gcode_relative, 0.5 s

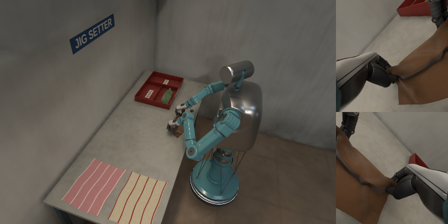R 444 -93 36, 0 0 -100, 100 0 0, 0, tips 17 42 123, 22 58 126, 4 53 124. L 448 97 35, 0 0 -100, -100 0 0, 0, tips 17 -44 122, 19 -59 125, 5 -55 124. Base. Camera 184 1285 1292, 19 -73 -66, -95 -31 6

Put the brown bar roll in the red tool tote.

T1 G91 G1 X1.5 Y3.5 Z10.1
T1 M100 (index) -0.4 -1.6 -0.6
T1 M100 (middle) 0.3 -1.3 0.2
T2 G91 G1 X-0.3 Y-2.9 Z10.0
